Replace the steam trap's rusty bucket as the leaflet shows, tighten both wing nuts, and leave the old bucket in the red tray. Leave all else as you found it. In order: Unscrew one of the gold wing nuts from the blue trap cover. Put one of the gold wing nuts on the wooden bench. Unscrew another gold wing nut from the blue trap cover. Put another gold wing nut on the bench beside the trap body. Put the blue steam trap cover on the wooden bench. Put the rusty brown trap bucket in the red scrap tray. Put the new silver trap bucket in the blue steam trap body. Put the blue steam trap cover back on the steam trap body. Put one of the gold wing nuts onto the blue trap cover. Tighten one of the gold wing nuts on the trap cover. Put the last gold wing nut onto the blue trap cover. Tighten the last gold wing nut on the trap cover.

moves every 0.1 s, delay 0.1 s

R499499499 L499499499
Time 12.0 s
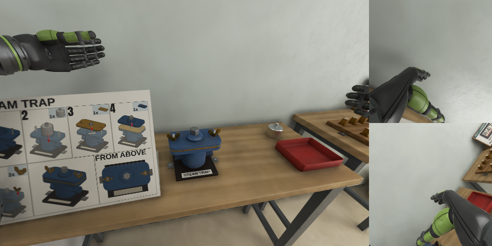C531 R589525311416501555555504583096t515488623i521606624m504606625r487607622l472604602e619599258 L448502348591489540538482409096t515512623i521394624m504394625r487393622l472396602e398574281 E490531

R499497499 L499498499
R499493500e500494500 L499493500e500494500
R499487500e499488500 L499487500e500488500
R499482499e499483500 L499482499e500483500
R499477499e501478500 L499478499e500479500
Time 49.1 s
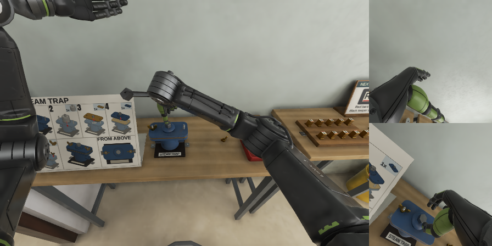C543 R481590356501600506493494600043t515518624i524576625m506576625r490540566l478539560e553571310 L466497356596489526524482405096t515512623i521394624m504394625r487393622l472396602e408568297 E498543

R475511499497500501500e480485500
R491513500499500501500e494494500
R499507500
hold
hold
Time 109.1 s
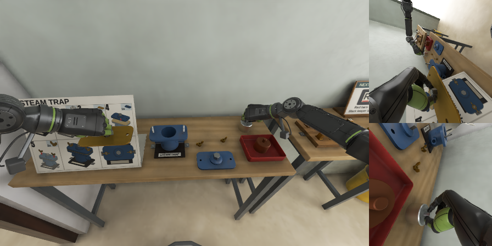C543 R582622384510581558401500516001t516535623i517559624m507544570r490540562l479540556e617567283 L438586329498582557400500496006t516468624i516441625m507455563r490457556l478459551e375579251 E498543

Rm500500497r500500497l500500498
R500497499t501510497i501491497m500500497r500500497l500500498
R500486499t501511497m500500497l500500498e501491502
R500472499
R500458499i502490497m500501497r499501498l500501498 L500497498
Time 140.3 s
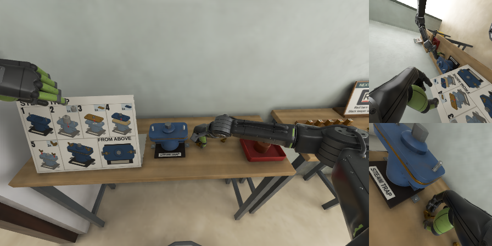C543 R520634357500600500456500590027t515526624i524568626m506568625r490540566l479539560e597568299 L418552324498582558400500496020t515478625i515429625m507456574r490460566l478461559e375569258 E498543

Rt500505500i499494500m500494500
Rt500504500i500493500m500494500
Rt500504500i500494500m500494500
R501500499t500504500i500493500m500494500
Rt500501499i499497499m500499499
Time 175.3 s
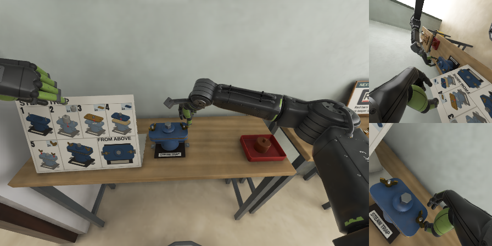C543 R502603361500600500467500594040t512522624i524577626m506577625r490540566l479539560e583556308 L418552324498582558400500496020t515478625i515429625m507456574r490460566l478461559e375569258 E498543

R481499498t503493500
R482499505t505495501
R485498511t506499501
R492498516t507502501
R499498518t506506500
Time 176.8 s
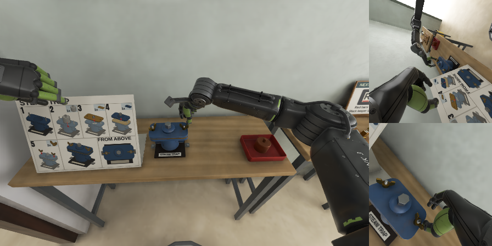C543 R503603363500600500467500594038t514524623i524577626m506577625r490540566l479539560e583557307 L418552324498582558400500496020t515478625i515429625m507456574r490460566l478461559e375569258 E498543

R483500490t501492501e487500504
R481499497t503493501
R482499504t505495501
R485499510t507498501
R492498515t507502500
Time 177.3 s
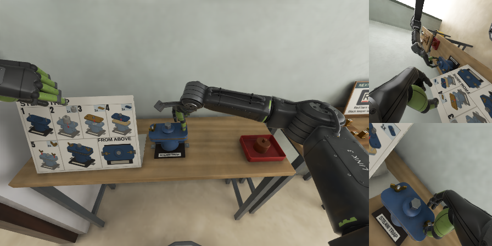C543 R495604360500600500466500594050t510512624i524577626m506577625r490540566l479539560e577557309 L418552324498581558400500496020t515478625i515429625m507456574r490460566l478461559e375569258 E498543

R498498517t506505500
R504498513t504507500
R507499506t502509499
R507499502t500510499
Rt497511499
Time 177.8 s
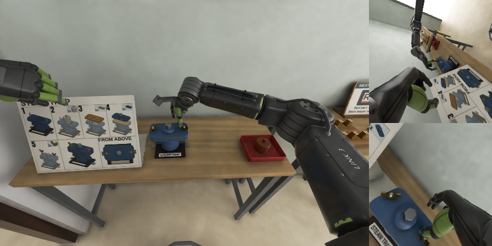C543 R494604367500600500466500594052t520510625i524577626m506577625r490540566l479539560e574558310 L418553325498582558400500496020t515478625i515429625m507456574r490460566l478461559e375569258 E498543

Rt495510499
Rt494510499
R502497501t494504500i500493500m500494500
R502488501501499500500t495501500i500487500m500488500
R503480500501495500500i500487500m500488500
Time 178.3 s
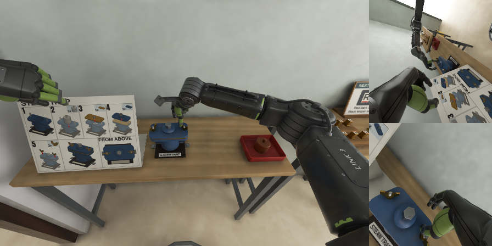C543 R495604367500600500466500594048t519513624i524576626m506576626r490540566l479539560e574558310 L418553325498582558400500496020t515478625i515429625m507456574r490460566l478461559e375569258 E498543

R505483496500482500500t496507499i500498499m500499499
R507493491500467500500t498523496i499494497m500495497r500500498l500501498e517501496
R507497489500458501500t502536491i498488495m499489494r500500497l501500497e516505496
R507497489500456501500t500500501i500500501m500499501r500500501l500500501e511508496
R506498489500455501500t499496503i501502502m500500503r500500502l500500502
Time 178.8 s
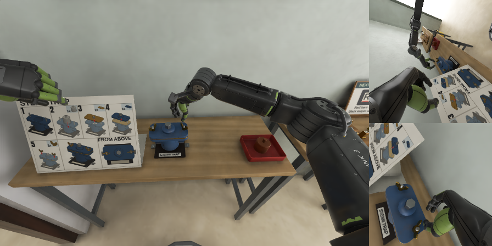C543 R497598364500600500431500572014t516532621i523561623m506563623r490540564l479539558e580556309 L418552324498582558400500496020t515478625i515429625m507456574r490460566l478461559e375569258 E498543

R506498488500455501500t498491505l500500502
R506499488500454501500
R507498488500451501500t501512497i499494499m500494498r500500499l501500499
R506499488500454501500t500502499i500499500m500500499r499500500l501500500
R506498489501459501500i500501500m500501500
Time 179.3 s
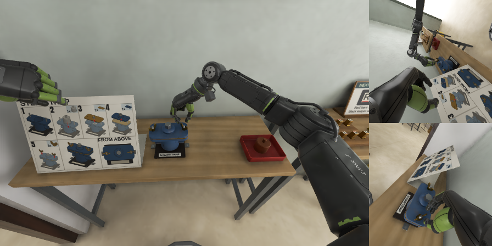C543 R500598359500600500400500496015t515532624i524562625m506562625r490540566l479539560e576562309 L418552324498582558400500496020t515478625i515429625m507456574r490460566l478461559e375569258 E498543

R505502492501472500500
R503507496500486500500t500498501
R502511498500495499500
R502511499r501500500
R502508499
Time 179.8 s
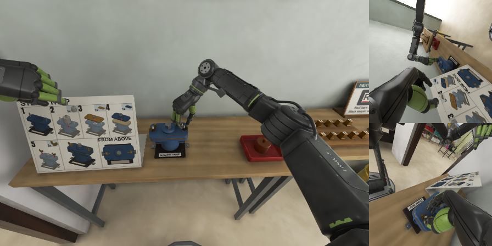C543 R501601356499600500412499453016t515531624i524563625m506563625r490540566l479539560e566562311 L418552324498582558400500496020t515478625i515429625m507456574r490460566l478461559e375569258 E498543

R501503499
hold
hold
R501499499500502500500e503497499
R501499499500515500500
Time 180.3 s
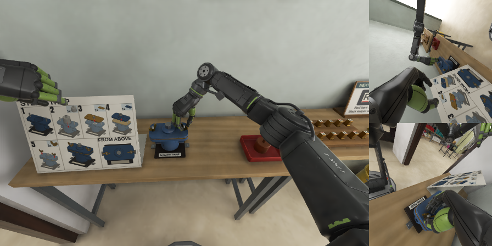C543 R501603356500600500411500453016t515531624i524563625m506563625r491540566l479539560e566563311 L418552324498582558400500496020t515478625i515429625m507456574r490460566l478461559e375569258 E498543

R501499498500531500500
R500499498500542500500
R500499498500546500500
R499499499500546500500e530492491
R499499500500544500500
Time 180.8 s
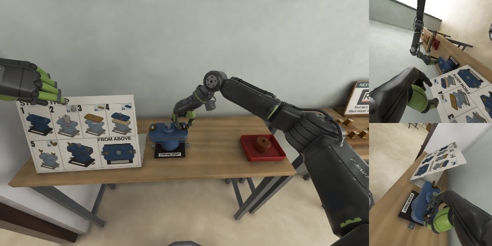C543 R501603355500600500401500517018t513530624i524563625m506565626r491540566l479539560e582564307 L418552324498582558400500496020t515478625i515429625m507456574r490460566l478461559e375569258 E498543

R500500500500544500500m500497499e511497496
R500500500500545500500t504502500
R501500501500545500500m499496499e494503502
R501500501500541500500t507503500m499495499
R502500501500537500500t509504499m498494498
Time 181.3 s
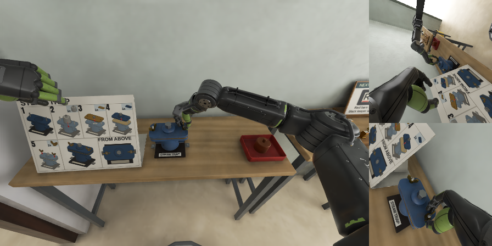C543 R500603356500600500437500578020t510529624i524563625m508566626r491540566l479539560e587562306 L418552325498582558400500496020t515478625i515429625m507456574r490460566l478461559e375569258 E498543

R502500501500534500500t511505499m498493498
R503500501500528500500t512505499
R503500500500519499500t512505500i500501500m498494498
R503500500500513499500t509510499i500498500r500500499l500500499e488495504
R504500500499512499500t509515497i499495499m498491497r500500497l500500497
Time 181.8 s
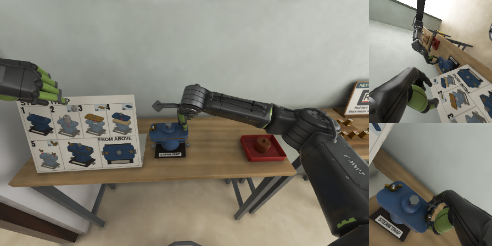C543 R500603356499600501486499599021t507528624i524563625m508566626r491540566l479539560e579563308 L418552324498582558400500496020t515478625i515429625m507456574r490460566l478461559e375569258 E498543

R504500500499512500500t510519495i499493498m498489496
R504500500500512500500t511516496m498489496r500500497l501500497
R504500500500511499500t511512498i500499500m497491497r499500497l501500497
R505500501499510499500t512509499i500502501m497492497
R505500501499510499500t512508499i501503501r500500497l500500498
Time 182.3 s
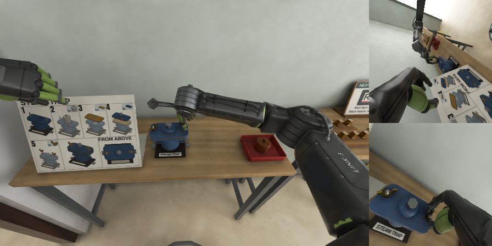C543 R499603356499600501503499600016t503531623i523557624m509567626r490540562l479539555e575562310 L418552325498582558400500496020t515478625i515429625m507456574r490460566l478461559e375569259 E498543

R505500500499511499500t512507500m497493498r500501497l500501498e492496502
R505500500499511499500t512506500i501502500m497494498r500501498l500501499e492493502
R505500500499510499500t513505500r500501500l500501500
R505500500499510499500i500502501r500501502l500500502
R505500500499511500500
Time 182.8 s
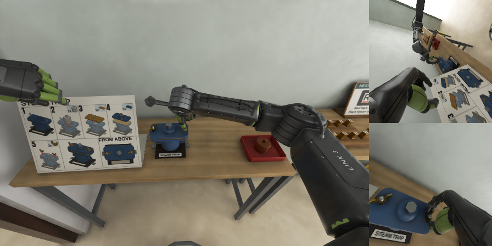C543 R499604357499600501517499599019t502529623i524560624m510567626r490541559l479540554e572560310 L418553324498582558400500496020t515478625i515429625m507456574r490460566l478461559e376569258 E498543

R505500499499511500500t513509500i499499500m496492498
R501499499500497500500t514510499r500500499l500500499
Rr499500498l500501498
Rr499501497
hold
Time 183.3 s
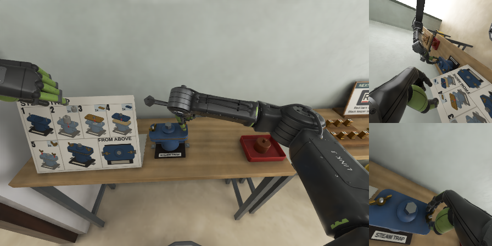C543 R499603357498600502517498599018t502530623i523560625m508566627r490541559l478541554e571561311 L418553324498582558400500496020t515478625i515429625m507456574r490460566l478461559e375569258 E498543

hold
R501499499500500500500
hold
hold
hold
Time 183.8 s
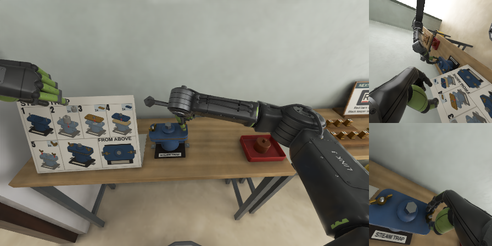C543 R499603357498600502516498599018t502530623i523560625m508566627r490542558l478541553e571561311 L418553324498582558400500496020t515478625i515429625m507456574r490460566l478461559e375569258 E498543

R501499499500500500500
hold
hold
hold
R501499499499493499500t513508500
R502499499498481499500t512502501i501506501m499499499r500499501l501499501
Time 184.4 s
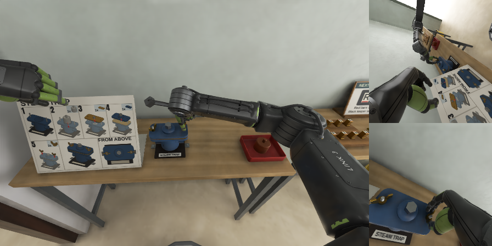C543 R499603357498600503514498599018t502530623i523560625m508566627r490542558l478541553e572561310 L418553324498582558400500496020t515478625i515429625m507456574r490460566l478461559e375569258 E498543

R502499499499469500500t510490501i501517501m499510499r500499504l501498503
R501496500499461501500t508482501i501523501m499517499r500500504l501497504
R500483499500467501500t507480500i500519500m499518499r500499503e520491495
R503469497501479501500r500500502l500500502e514483497
R514465488506486500500t502495500m500504500r500500502l500500502
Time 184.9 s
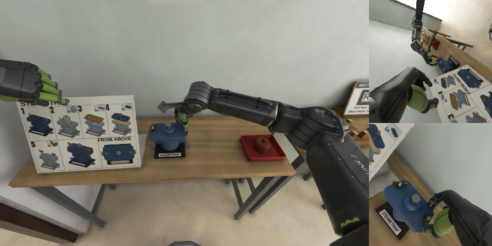C543 R499601357499600500462500592051t513514625i524581626m506580625r490541562l479538557e582560308 L418553324498582558400500496020t515478625i515429625m507456574r490460566l478461559e375569258 E498543

R528469479511488500500r500500502
R538472473514489500500t500501500r500500502
R541476471515488500500l500501501
R539478471516488499500r500499501
R538479471516488499500r500499501
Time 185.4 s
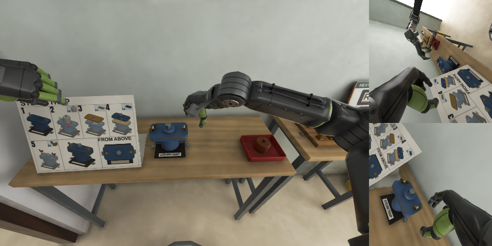C543 R513585347497598520441482578060t515509624i524585625m506584625r490541565l478538559e603555297 L418552324498582558400500496020t515478625i515429625m507456574r490460566l478461559e375569258 E498543

R538478472515487499500
R538479473514488499500l501500500e543493448
R531483478512490500500
R522488484508493500500
R512494492504496500500
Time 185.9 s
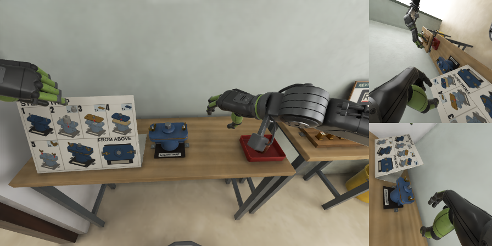C543 R532574334492589546425464556060t515509624i524585625m506584625r490540566l479539559e625553273 L418552325498581558400500496020t515478625i515429625m507456574r490460566l478461559e374569258 E498543

hold
hold
R500499499
hold
hold
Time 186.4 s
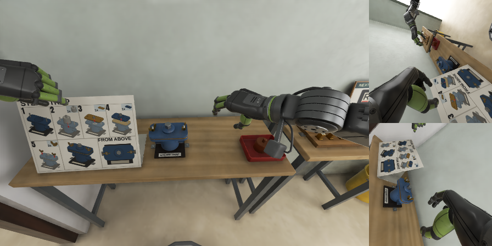C543 R535572332490587548423462552060t515509624i524585625m506584625r490540566l479539559e628553267 L418553325498582558400500496020t515478625i515429625m507456574r490460566l478461559e375569258 E498543

R501499499
hold
hold
hold
hold
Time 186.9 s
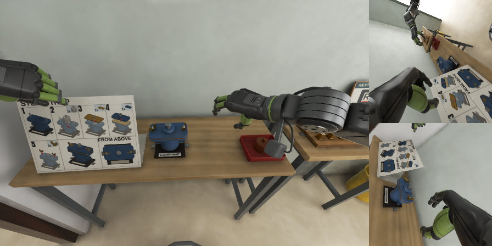C543 R535572332490587548423462552060t515509624i524585625m506584625r490540566l479539559e628553267 L418553325498582558400500496020t515478625i515429625m507456574r490460566l478461559e375569258 E498543

hold
hold
hold
hold
hold
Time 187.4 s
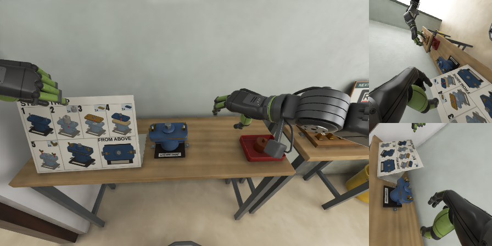C543 R535572332490587548423462552060t515509624i524585625m506584625r490540566l479539559e628553268 L418553325498582558400500496020t515478625i515429625m507456574r490460566l478461559e375569258 E498543

done
